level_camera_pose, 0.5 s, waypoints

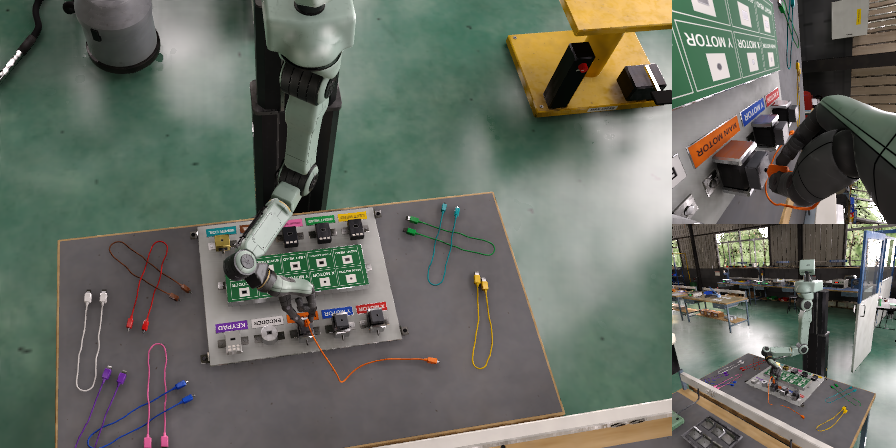R 62 1856 714, 32 71 -62, 91 -4 42, 1, tips 19 42 149, 21 71 150, 8 54 75, -14 52 68. Base. Camera 2754, 7 87 48, 100 -8 0
R515964428532571438591496542001t500500500i500500500m500500500r500500500 B500500500

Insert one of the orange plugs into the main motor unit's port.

R516960428533575443590492542007t500495500i500505500r500499500
